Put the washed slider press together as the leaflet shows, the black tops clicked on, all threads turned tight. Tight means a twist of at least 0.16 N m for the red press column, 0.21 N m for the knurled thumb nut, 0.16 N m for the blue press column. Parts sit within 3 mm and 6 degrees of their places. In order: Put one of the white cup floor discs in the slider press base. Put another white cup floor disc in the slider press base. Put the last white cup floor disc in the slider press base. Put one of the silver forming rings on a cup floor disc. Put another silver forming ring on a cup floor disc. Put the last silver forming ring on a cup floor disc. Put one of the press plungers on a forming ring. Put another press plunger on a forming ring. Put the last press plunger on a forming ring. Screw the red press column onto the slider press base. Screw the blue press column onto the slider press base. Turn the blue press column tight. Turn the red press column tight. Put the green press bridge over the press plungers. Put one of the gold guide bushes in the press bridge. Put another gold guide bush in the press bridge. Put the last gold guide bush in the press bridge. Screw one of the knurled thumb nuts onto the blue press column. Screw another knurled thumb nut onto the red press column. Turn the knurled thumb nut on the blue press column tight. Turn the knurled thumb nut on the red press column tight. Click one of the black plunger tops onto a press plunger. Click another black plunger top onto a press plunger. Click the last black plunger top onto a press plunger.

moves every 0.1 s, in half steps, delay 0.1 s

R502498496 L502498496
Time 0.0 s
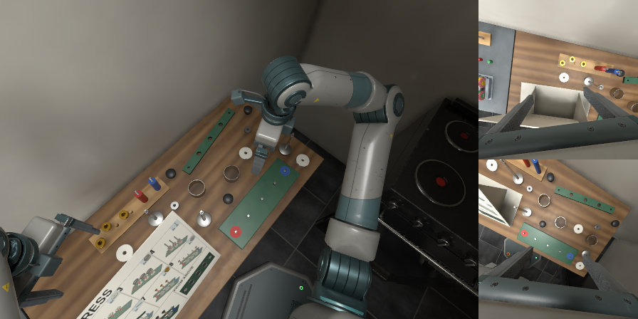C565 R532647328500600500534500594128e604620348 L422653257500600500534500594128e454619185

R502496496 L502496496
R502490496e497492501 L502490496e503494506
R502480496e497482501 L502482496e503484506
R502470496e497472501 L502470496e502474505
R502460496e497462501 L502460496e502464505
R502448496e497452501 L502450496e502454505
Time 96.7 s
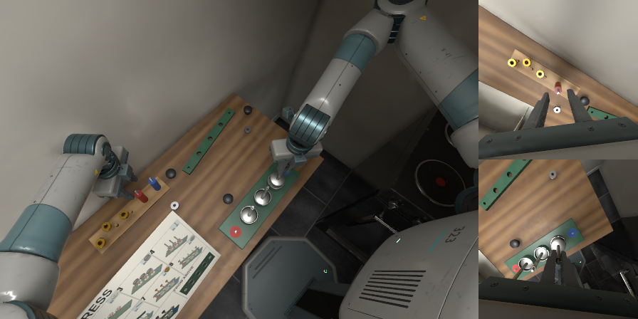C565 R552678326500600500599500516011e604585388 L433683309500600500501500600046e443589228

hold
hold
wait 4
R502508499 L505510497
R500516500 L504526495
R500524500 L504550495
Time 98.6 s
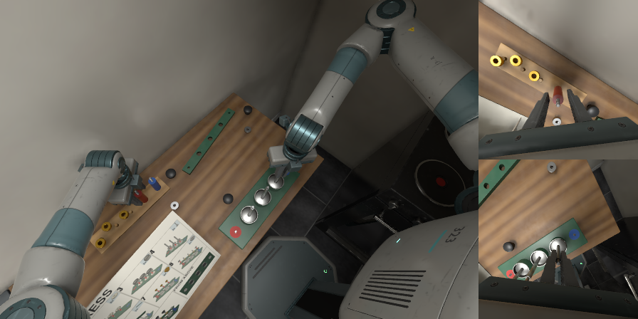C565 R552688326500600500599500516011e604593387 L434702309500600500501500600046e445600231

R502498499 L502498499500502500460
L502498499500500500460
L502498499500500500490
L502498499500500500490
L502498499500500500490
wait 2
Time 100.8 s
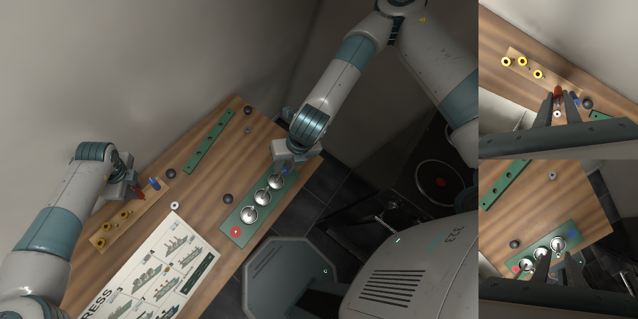C565 R552676327500600500599500516032e606585388 L434689309500600501501499600024e444593228

R575456591 L525352492498492501500
R590486609e668486517 L537354487499488498500
R597504619 L547358486499484498500
R599514620 L562366479499478498500
R597516619 L577378473499472498500
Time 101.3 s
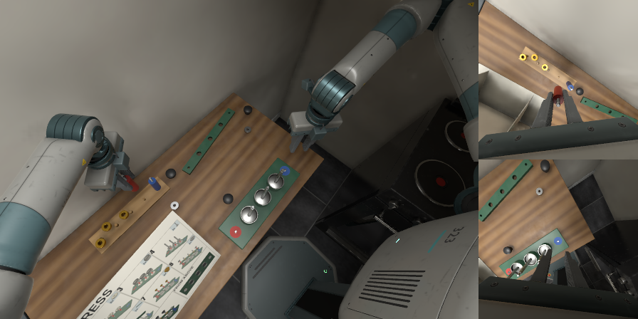C565 R565668343500600499599501516032e632577391 L439661308500600500495499600024e442577223

R598516618 L596398466499466498500e505438481
R597516619e643510471 L611422460499460498500e505448481
R596518619e633510465 L625450456499454498500e505458485
R596518619e619510462 L632476452499452498500e505470492
R596518619e605514461 L636496452499450498500
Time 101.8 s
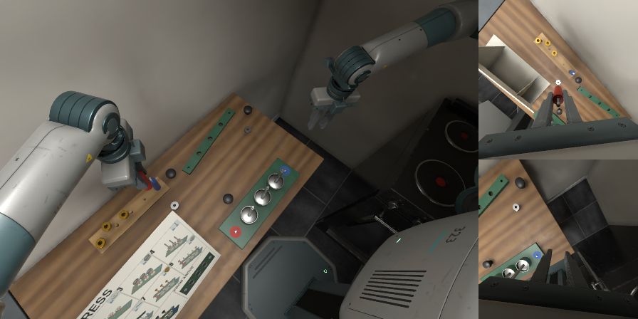C565 R584671367500600499599501516032e663580387 L457642302499600501473499596024e443565218

R594516616 L638508451499450498500
R581514601 L638514451499448498500
R564510576 L638518451499448498500
R539506546 L636530452499450498500
L632544452501452497500e509508550
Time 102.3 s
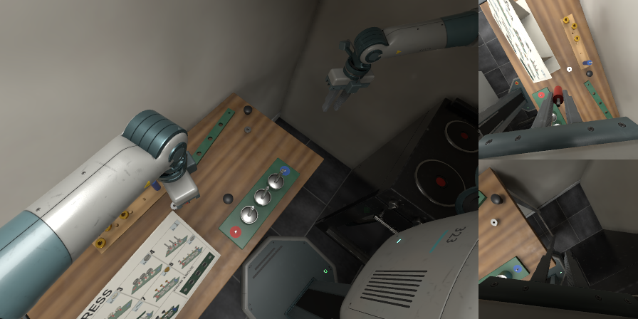C565 R601675388500600499599501516032e682583379 L483643293499600500442499582024e444561219

R507498508 L622568455501456497500e508524560
L610586458501460497500e510540568
L592604464501466497500e512562572
L578618470501472497500e510580568
L560628476502478499500
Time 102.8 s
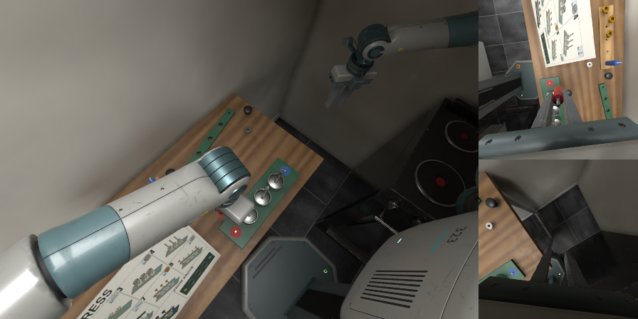C565 R603675392500600500599500516032e684583379 L506656285499600500421499562024e446566231

L545634482502484499500
L533638485500488500500
L522636489e509614527
L514618492e507594516
L508590493502498499500e510572508
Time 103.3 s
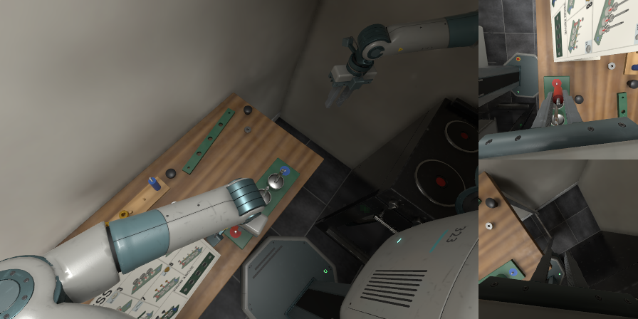C565 R603675392500600500599500516032e684583379 L515682283500600499415500552024e447586240

L504554495e507544503
L502526496e503520501
hold
hold
hold
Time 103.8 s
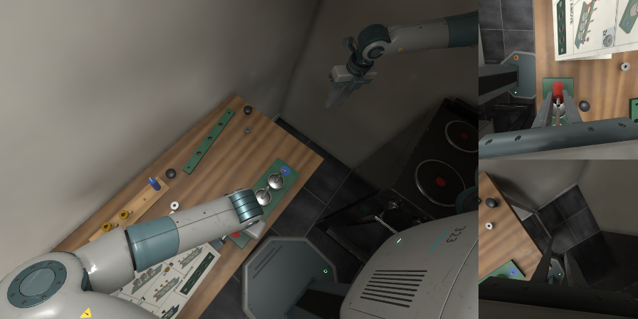C565 R603675392500600500599500516032e684583379 L516694282500600500414500551024e448595241

hold
hold
L498498497
R499496494 L497498495
hold
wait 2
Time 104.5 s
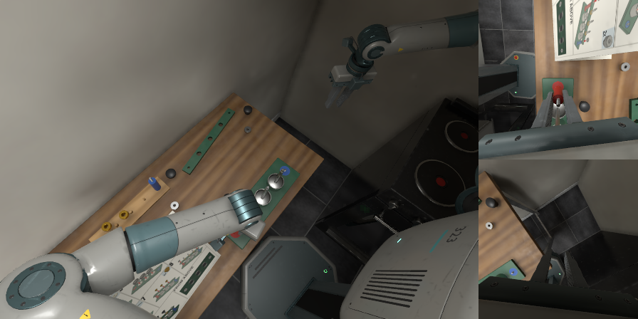C565 R603675391500600500599500516032e684583379 L516694282500600500414500551024e448595241

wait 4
L501508497
L501516497
L502522496
L501520497
L501516497
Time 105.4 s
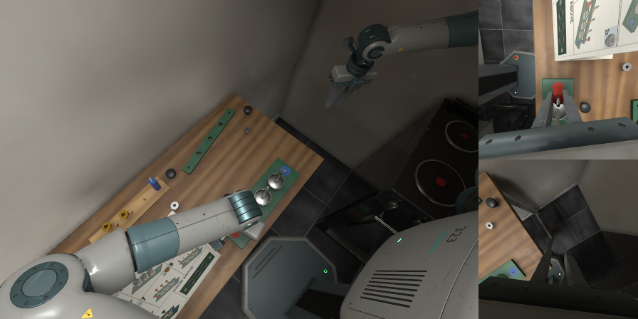C565 R603675391500600500599500516032e684583379 L516696282500600500414500551024e448597241

L501514497
L501514497
L501512497
hold
R499498498
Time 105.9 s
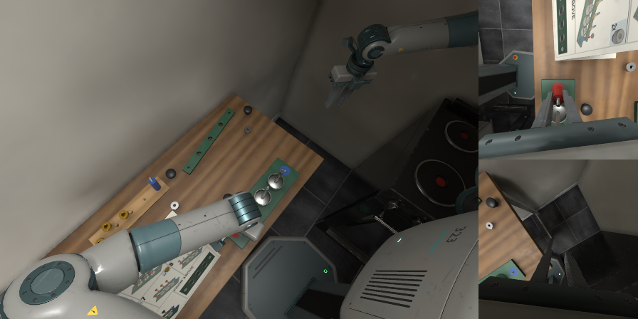C565 R603675391500600500599500516032e684583379 L516699282500600500414500551024e449600241

hold
hold
hold
hold
L499502498500542500500e504482514
L499502498500586500500
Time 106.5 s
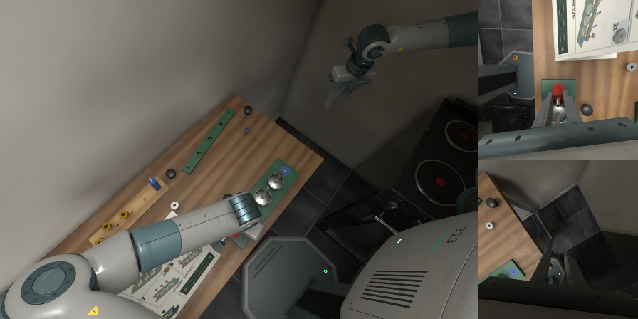C565 R603675391500600500599500516032e683583379 L516700282500600500414500551024e449600241

L499502498500624500500e509448534
L499502498500640500500
L499502498500644500500e518438545
L499502498501646502500
L499502498501646502500e526436552
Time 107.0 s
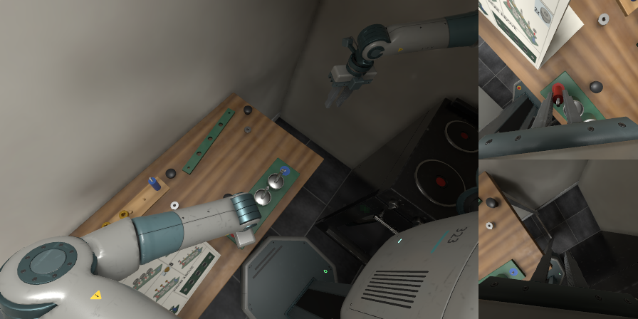C565 R603675391500600500599500516032e683583379 L516700282500600500477500597024e450591247

L499502498500648500500
L499502498500648500500e532432553
L499502498501648502500
L499502498501648502500e546434561
L500502500501648502500
